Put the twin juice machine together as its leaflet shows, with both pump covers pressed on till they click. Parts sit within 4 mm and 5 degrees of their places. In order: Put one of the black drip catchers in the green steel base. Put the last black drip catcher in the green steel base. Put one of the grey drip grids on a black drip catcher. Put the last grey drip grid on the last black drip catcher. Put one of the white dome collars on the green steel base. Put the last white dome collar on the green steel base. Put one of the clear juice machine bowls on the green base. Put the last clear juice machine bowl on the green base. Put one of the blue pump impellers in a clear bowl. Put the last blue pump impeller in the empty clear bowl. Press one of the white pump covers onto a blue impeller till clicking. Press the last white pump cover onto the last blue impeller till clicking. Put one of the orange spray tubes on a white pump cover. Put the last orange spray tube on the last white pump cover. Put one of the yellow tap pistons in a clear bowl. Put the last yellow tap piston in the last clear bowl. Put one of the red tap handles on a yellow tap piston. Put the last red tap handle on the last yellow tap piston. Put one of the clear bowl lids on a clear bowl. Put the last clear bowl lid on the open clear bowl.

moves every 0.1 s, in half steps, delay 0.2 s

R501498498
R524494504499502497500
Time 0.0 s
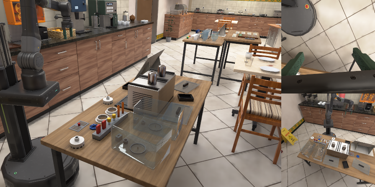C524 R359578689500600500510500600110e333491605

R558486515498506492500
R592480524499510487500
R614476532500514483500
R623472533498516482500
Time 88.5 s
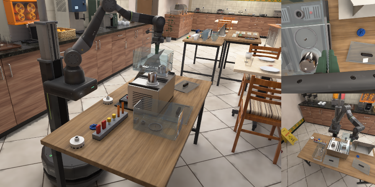C524 R537594645500600500542500591003e449509632

R496506499496500502500
R496506499
R497506498
R497506498
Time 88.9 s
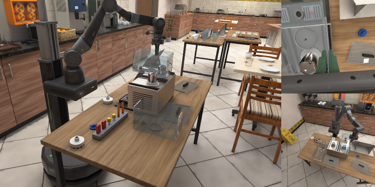C524 R537597645500600500542500591003e450510633

R497506498
R497504498
R497504498
R495502497
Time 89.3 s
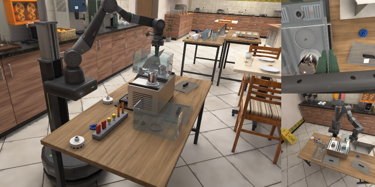C524 R537599645500600500542500591003e450510633

hold
R497498498
hold
R498494499
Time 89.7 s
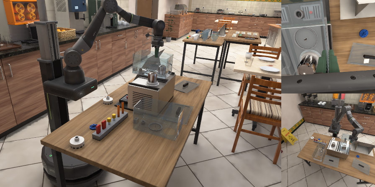C524 R537600644500600500542500591003e451511633

hold
hold
hold
hold
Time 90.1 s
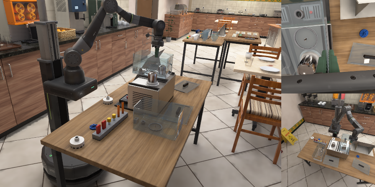C524 R537600645500600500542501591003e451511633

R496498499500500500513
hold
hold
hold
hold
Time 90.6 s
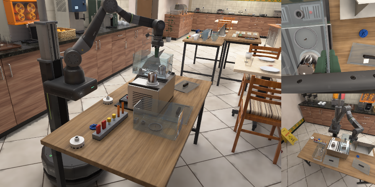C524 R537600645500600500542500591016e451511633

hold
hold
R497498498
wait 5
R497498498
hold
R497498498
R497498498
hold
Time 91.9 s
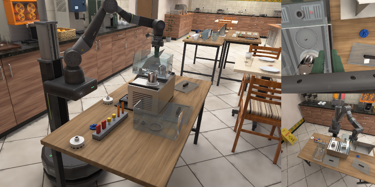C524 R537600644499600500542501591016e451511633

R497494498500500500518
R497468498
R495436497
R493416476
R490414447
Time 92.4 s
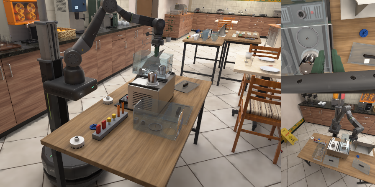C524 R537594644499600500542501591017e449509632

R487438413
R482468388
R480484377
R480486377
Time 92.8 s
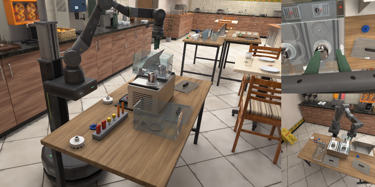C524 R535581627499600500542500591034e444505624

R480486380
R479488379
R479490379
R480494377498498499500
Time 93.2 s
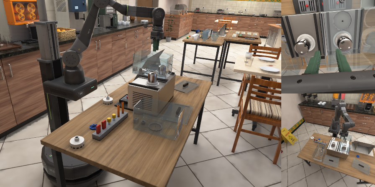C524 R531579604499600500542500591034e442503616

R479508379
R479522382
R481540386
R482554391500500500500
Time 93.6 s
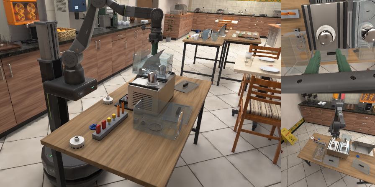C524 R527580574500600500541500591034e441503604

R482564398
R483570404
R484576407
R485578405
